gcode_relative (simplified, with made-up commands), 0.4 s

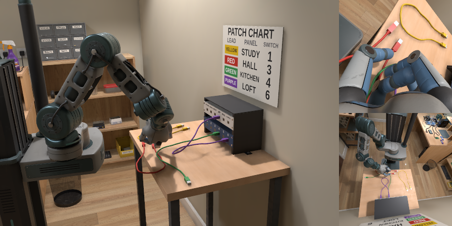R 382 -27 900, 0 71 -70, 100 0 0, 17, tips 0 -18 157, -15 0 130, 0 18 157, 23 0 97. Base. Camera 234 -1149 1372, 18 94 -30, 98 -20 -4

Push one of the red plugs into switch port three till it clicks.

G91 G1 X-1.5 Y26.5 Z-25.1 A4.6 B0.3 C0.5 S17.2
